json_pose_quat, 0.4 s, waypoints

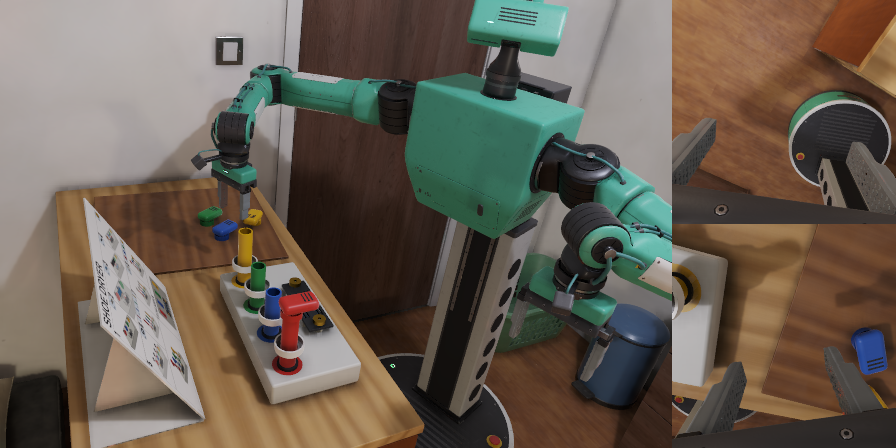R 478 -397 176, -1 -1 -100, 8 -100 1, 66. L 453 397 280, 0 0 -100, 0 -100 0, 110. Base. Camera 1187 579 833, -65 -58 -49, -71 70 11
{"right": {"position": [0.478, -0.397, 0.176], "rotation": [0.004, 0.999, 0.042, -0.007], "gripper": 0.066}, "left": {"position": [0.453, 0.397, 0.280], "rotation": [0.002, -1.000, 0.000, 0.002], "gripper": 0.110}, "base": [0.000, 0.000, 0.000]}

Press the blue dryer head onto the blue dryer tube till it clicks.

{"right": {"position": [0.428, -0.526, 0.084], "rotation": [0.001, 0.994, 0.109, -0.008]}}
